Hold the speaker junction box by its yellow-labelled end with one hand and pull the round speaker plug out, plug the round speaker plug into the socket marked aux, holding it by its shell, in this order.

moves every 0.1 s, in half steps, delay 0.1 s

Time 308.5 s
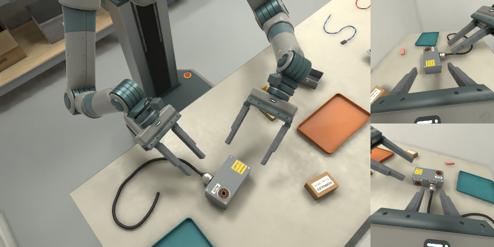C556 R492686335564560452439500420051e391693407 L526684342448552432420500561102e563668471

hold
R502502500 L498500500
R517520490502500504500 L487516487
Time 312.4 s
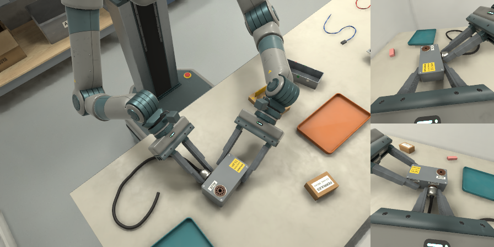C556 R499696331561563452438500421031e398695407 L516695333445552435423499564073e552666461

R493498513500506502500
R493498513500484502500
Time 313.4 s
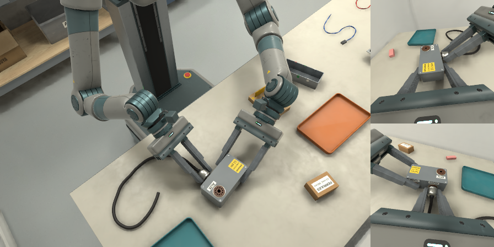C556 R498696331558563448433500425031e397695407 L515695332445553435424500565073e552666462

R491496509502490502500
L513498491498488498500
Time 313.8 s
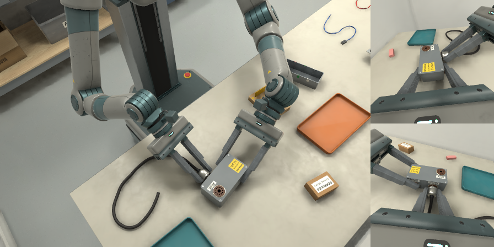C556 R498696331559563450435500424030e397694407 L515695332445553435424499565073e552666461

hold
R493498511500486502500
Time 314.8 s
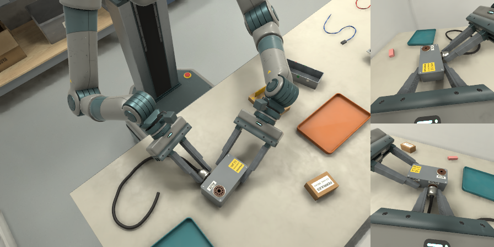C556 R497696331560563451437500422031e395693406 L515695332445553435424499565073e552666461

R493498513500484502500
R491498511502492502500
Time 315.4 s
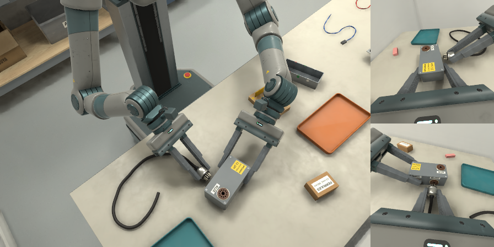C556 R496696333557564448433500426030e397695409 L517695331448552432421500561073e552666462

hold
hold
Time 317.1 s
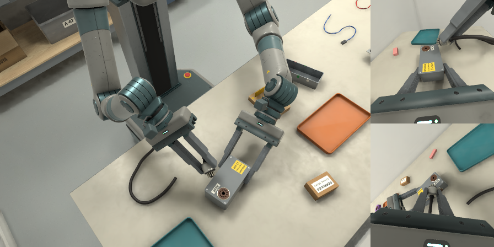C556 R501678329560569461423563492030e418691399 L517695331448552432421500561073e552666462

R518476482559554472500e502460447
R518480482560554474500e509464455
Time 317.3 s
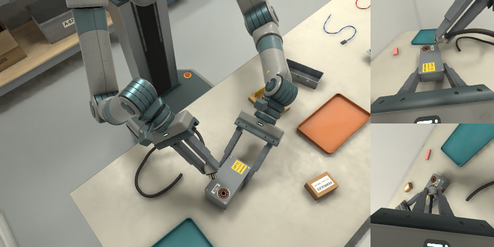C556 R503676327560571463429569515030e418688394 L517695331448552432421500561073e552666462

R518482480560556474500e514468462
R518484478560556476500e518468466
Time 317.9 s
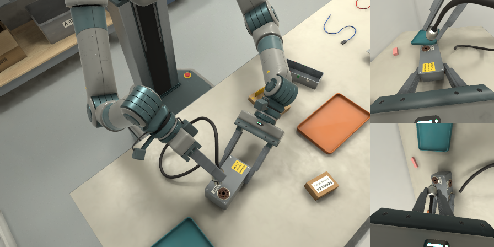C556 R507673322561574471466557575030e420680384 L517695331448552432421500561073e552666462

R512502483558558482500e522480482
R510504483558558482500e533488490
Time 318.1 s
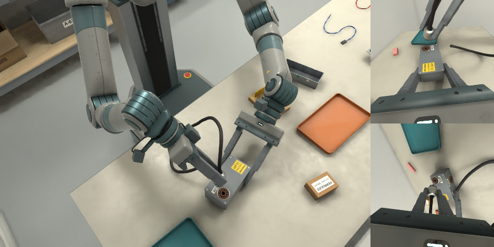C556 R508673320560575474483544588030e422678382 L517695331448552432421500561073e552666462

R508508483557558484500
R507508487551552487500
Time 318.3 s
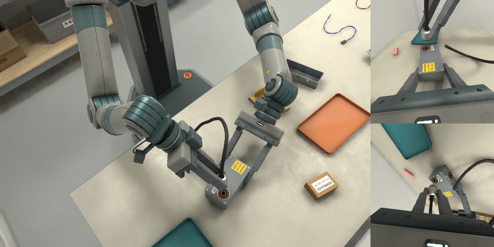C556 R509674318560576477500529596030e424676381 L517695331448552432421500561073e552666462

R505510489541544490500
R503514494527528493500
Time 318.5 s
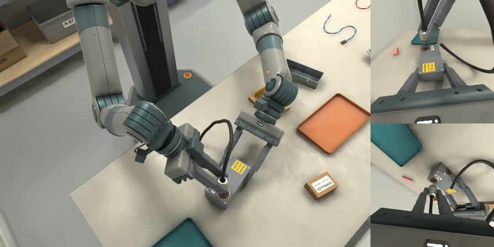C556 R510675316560577479517513598030e428676381 L517695331448552432421500561073e552666462

R502518498516516496500
R502514500
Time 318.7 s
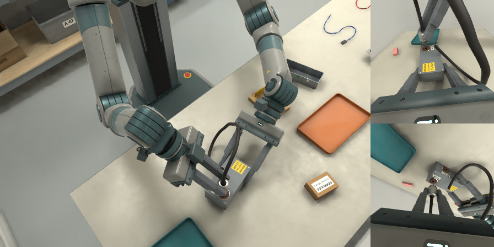C556 R510676316560577481527503596030e430677382 L517695331448552432421500561073e552666462

R500508500
hold
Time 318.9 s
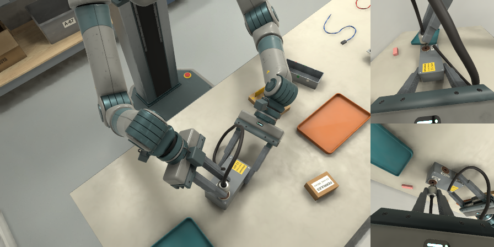C556 R510678315560578481529500596030e431677383 L517695331448552432421500561073e552666462

hold
hold
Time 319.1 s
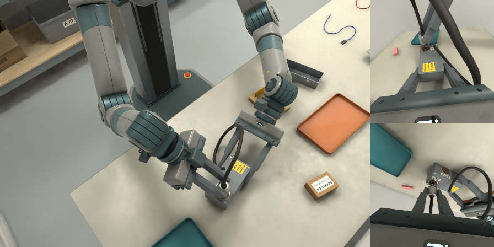C556 R510678315560578481530500595030e431677383 L517695331448552432421500561073e552666462

R500502502
R502506500
R502510500
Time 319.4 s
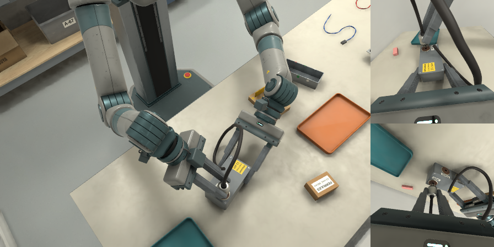C556 R510678315560578481530500595030e431677383 L517695331448552432421500561073e552666462

R500510500
R500510502
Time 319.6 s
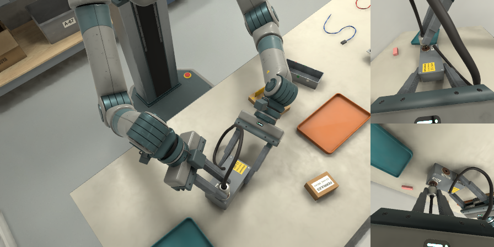C556 R511679315560578481530500596030e431678383 L517695331448552432421500561073e552666462

R500512502
R500512502
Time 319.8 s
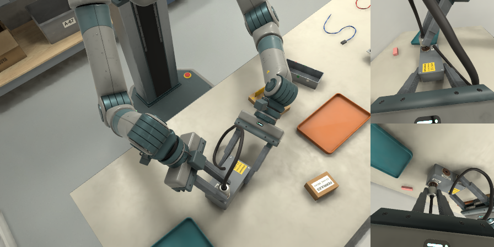C556 R511680314560578481530500596030e430678383 L517695331448552432421500561073e552666462

R500512502
R498508502
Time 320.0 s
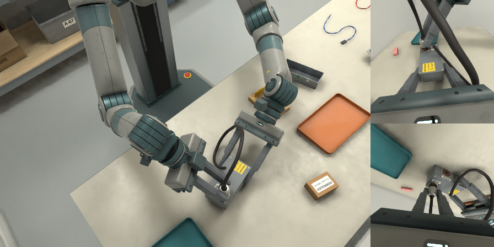C556 R511682315560578481530500596030e430678384 L517695331448552432421500561073e552666462

R500506502500502500500
hold
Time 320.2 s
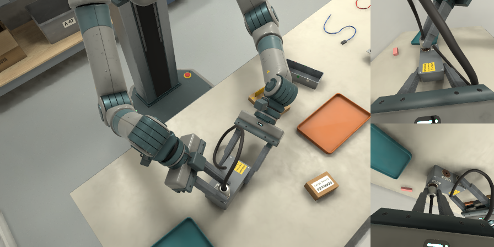C556 R511682315561577481530500596030e430679384 L517695331448552432421500561073e552666462

hold
hold
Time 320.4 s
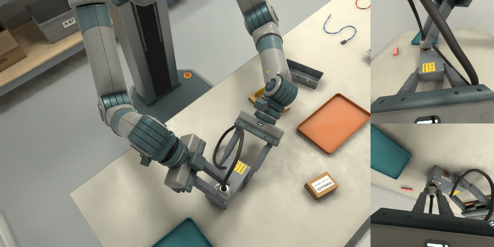C556 R511682315561577481530500595030e430679384 L517695331448552432420500561073e552666462

R500508502
R500512502502500502500
R500516502
R500522502
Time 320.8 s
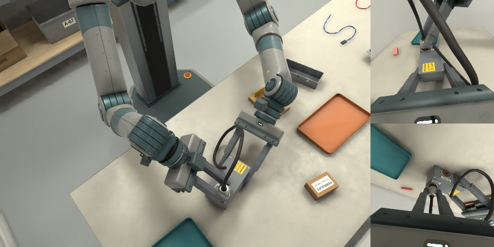C556 R511682315561577481530500595030e430679384 L517695331448552432420500561073e552667462

R500522502495500507500
R500524502491500507500
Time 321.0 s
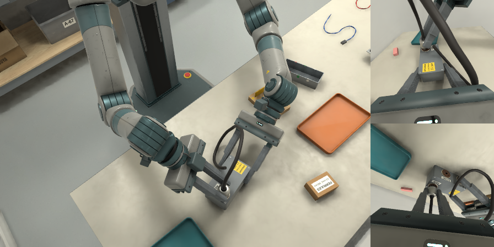C556 R511682315561577481530499595030e430679384 L517695331448552432420500561073e552666462

R500522502502500504500
R500522500516500498500
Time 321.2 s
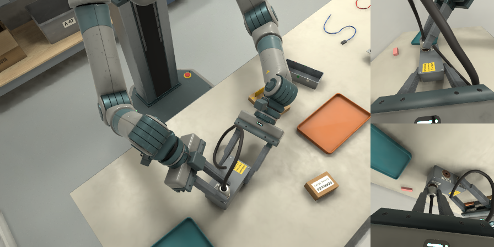C556 R511683315560577479530502595030e429680385 L517695331448552432420500561073e552666462

R500522500508500503500
R500522502493500509500
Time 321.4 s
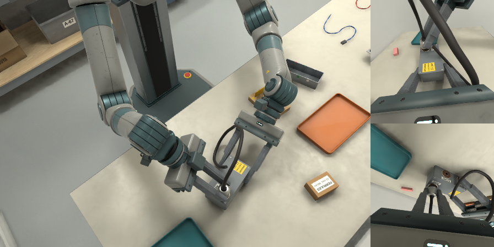C556 R510683315562576481530500595030e430679385 L517695331448552432420500560073e552666462

R500522502497500506500
R500522500512500501500
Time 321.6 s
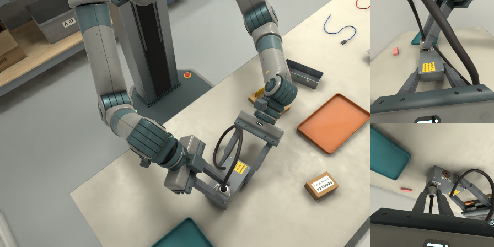C556 R511683315561577481530500595031e430679385 L517695331448552432420500560073e552666462

R500524500506500501500
R500524502493500507500
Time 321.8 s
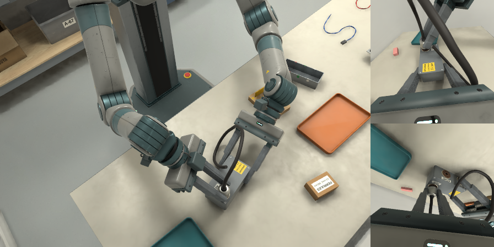C556 R511683315562577481530499595030e430679384 L517695331448552432420500560073e552666462

R500524502497500506500
R500524500510500503500
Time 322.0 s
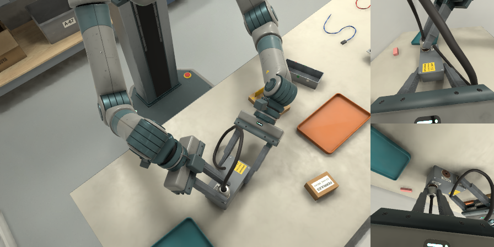C556 R511683315562577481530499595031e429679385 L517695331448552432420500560073e552667462

R500524500506500503500
R500524502491502509500
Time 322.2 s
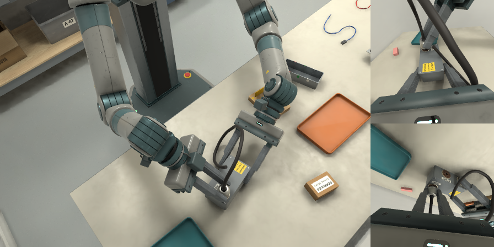C556 R511683314562577482530499595030e429679384 L517695331448552432420500560073e552666462

R500524502497502506500
R500524500510500501500
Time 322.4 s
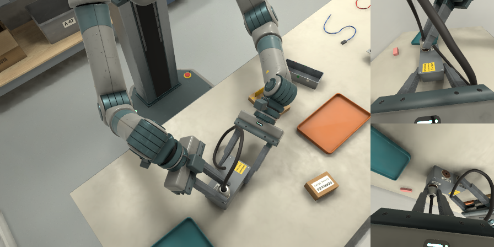C556 R511683314561577481530499595031e429679385 L517695331448552432420500560073e552667462

R500524500506500503500
R500524502493500507500
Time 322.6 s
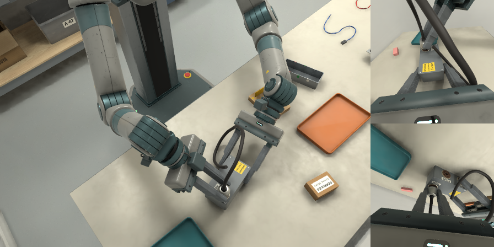C556 R511683314562577481530499595030e429679385 L517695331448552432420500560073e552666462

R500524502497500506500
R498524500510500501500
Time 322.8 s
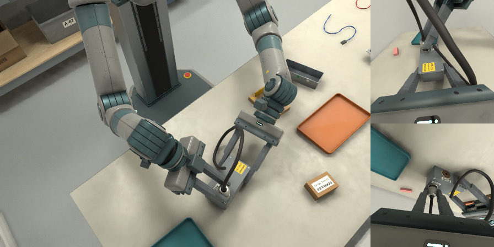C556 R511683314561577481530500595031e429679385 L517695331448552432420500560073e552667462

R498524500506500503500
R500524502493502509500
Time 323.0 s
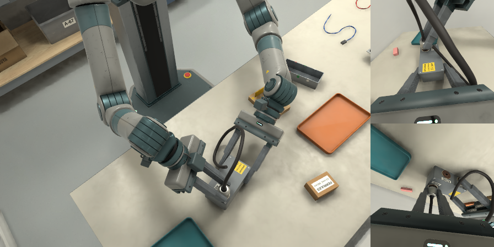C556 R511683314562576482530499595030e429679385 L517695331448552432420500560073e552667462

R500524502497502506500
R500524500512500501500
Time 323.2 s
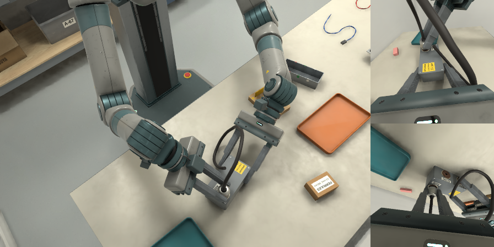C556 R511684314561577481530499595031e429679385 L517695331448552432420500560073e552667462

R498524500514500501500
R500522502503500506500
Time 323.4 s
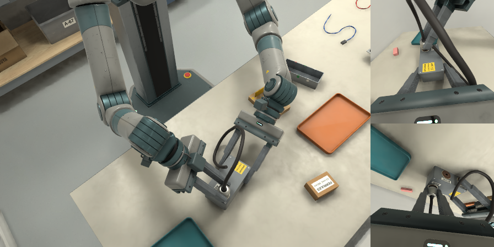C556 R511684314562576481530499595030e429679385 L517695331448552432420500560073e552666462

hold
R500522502495500507500
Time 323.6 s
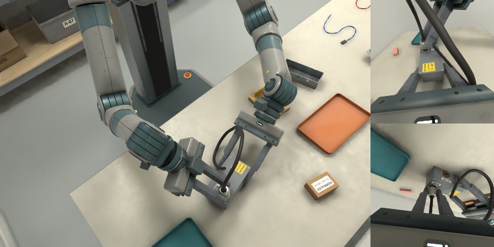C556 R511684314562576483530496595031e429679384 L517695331448552432420500560073e552667462

hold
hold
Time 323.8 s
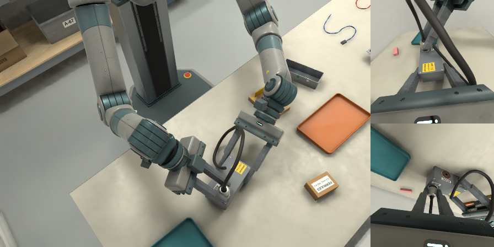C556 R511684314561577482530499595030e429679384 L517695331448552432420500560073e552667462

hold
R500522502495500507500
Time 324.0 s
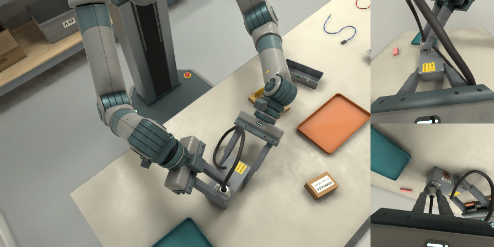C556 R511684314562577481530499595030e429679385 L517695331448552432420500560073e552667462

R500522502491500509500
R498522502502500504500
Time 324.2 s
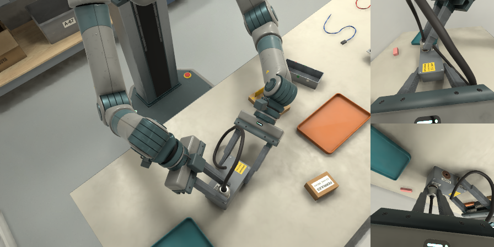C556 R511684315561577480530501596030e429680385 L517695331448552432420500560073e552667462

R498522500516500500500
R498522500508500503500
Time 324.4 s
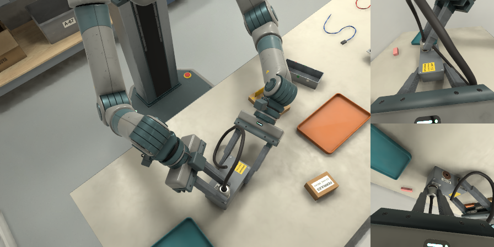C556 R511684315561577480530501596030e428680385 L517695331448552432420500560073e552666462

R500522502491500509500
R500522504491500509500
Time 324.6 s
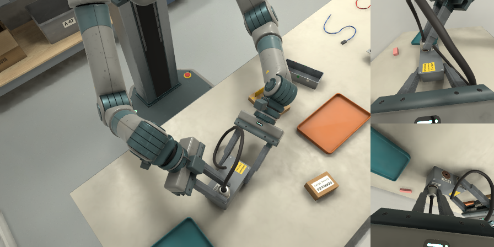C556 R511684314562577482529498596031e429679384 L517695331448552432420500560073e552666462

R500520502500500504500
R498520502508500501500
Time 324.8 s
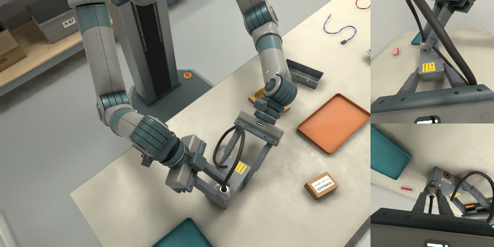C556 R511684315561577479530502595031e428680385 L517695331448552432420500560073e552667462

R498518502
R498510502
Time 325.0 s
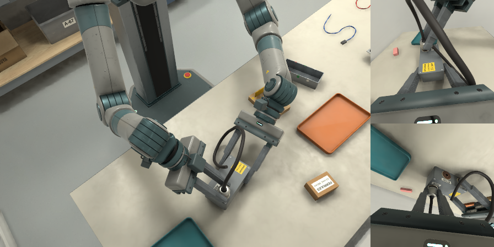C556 R511684314561577481529500596031e429680385 L517695331448552432420500560073e552667462

R498500504502500502500
R498494504
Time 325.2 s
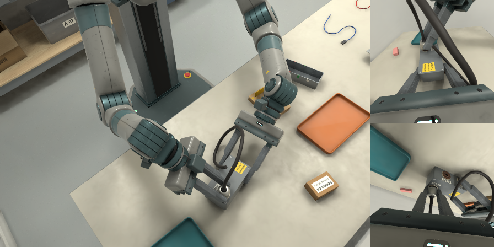C556 R511684314561577481530499596030e429680385 L517695331448552432420500560073e552667462

R499488506500500500500
hold
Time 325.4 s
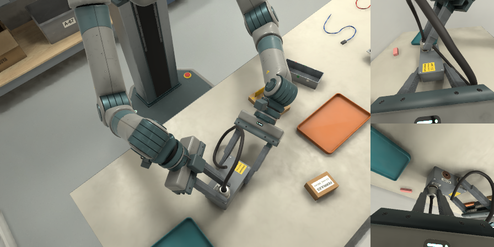C556 R511684314561577481530499595030e429680385 L517695331448552432420500561073e552667462

hold
R501488506
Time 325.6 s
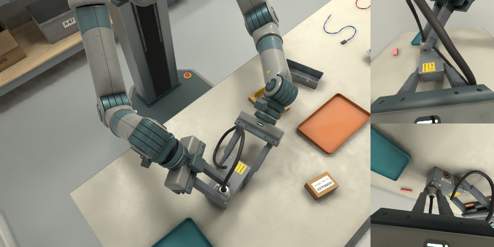C556 R510684314561577481530500595030e429680385 L517695331448551432421500561073e552667462

hold
hold
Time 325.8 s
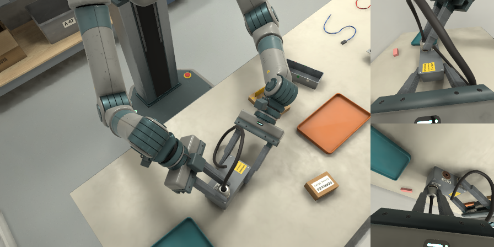C556 R511684315561577481530500595030e429680385 L517695331448551432421500561073e552667462

hold
R498496504502500500525 L500502502502500498524
Re508500501 L500500504
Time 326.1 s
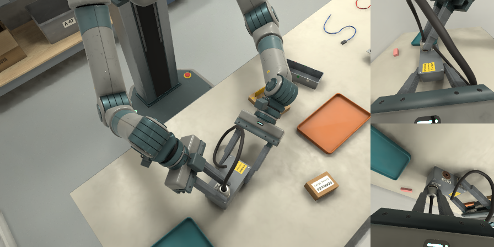C556 R511683315561577481530500595030e429680385 L517694331448551432421500561073e552667463

R491492507502500500500 L507492511
R481480510 L517482524
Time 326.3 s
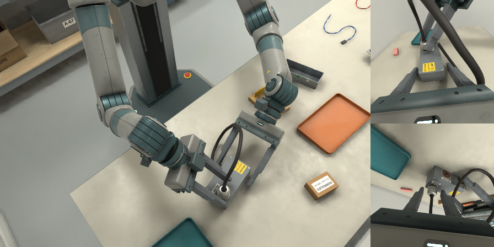C556 R510683315561577481530500595055e429679385 L517695331448552432421500561097e552667462

R458452519 L538468550e534514539
R437428529 L554454577
